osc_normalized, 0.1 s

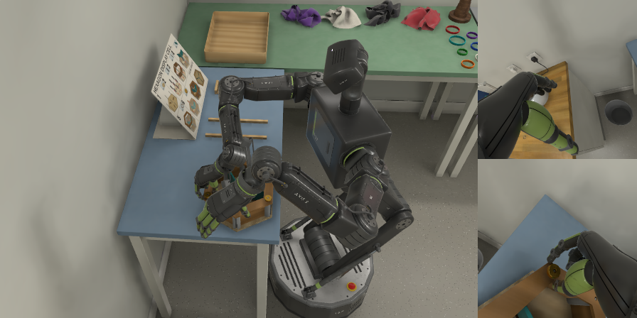R 523 1 964, 0 0 -100, 94 -35 0, 12, tips 1 27 125, 29 62 126, 7 45 69, -10 41 63, -21 40 56. L 523 341 1286, -1 0 -100, -100 0 1, 96, tips 15 12 123, 21 -106 124, 4 -106 125, -13 -107 122, -28 -104 102. Base. Camera 621 955 2207, -15 -65 -75, -97 26 -3

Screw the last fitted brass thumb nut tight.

[0.000, 0.000, 0.000, 0.000, 0.000, 0.000, 1.00, 0.032, 0.033, 0.000, -0.021, -0.034, -0.006, 0.000, 0.000, 0.000, 0.000, 0.000, 0.000, 0.000, 0.000, 0.000, 0.000, 0.000, 0.000, 0.000, 0.000, 0.000, -1.00, 0.000, 0.000, 0.000, 0.000, 0.000, 0.000, 0.000, 0.000, 0.000, 0.000, 0.000, 0.000, 0.000, 0.000, 0.000, 0.000, 0.000, 0.000]
